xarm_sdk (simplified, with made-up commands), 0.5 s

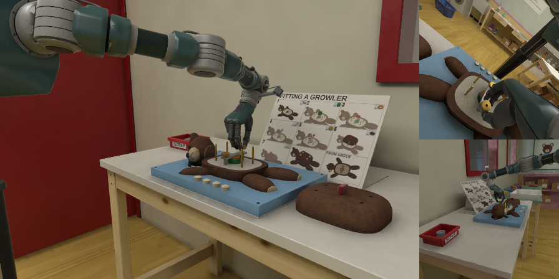R 536 -369 78, -2 -3 -100, -97 23 1, 16, tips 15 32 124, 25 65 125, 6 62 125, -10 43 56, -22 41 51. Base. Camera -390 -808 308, 84 51 -20, 51 -86 -2
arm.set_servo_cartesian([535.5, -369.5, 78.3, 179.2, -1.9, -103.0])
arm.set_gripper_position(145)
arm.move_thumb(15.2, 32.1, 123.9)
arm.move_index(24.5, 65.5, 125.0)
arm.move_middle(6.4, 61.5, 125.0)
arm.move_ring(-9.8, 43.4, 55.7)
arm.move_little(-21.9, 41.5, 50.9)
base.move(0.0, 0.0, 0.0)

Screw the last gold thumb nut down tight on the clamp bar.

arm.set_servo_cartesian([536.0, -369.8, 72.5, 180.3, -1.2, -136.8])
arm.set_gripper_position(7)
arm.move_thumb(16.0, 45.5, 119.8)
arm.move_index(23.4, 59.2, 123.2)
arm.move_middle(6.0, 55.2, 121.9)
arm.move_ring(-9.9, 43.5, 55.3)
arm.move_little(-21.5, 41.4, 51.4)
base.move(-0.1, 0.1, 0.0)
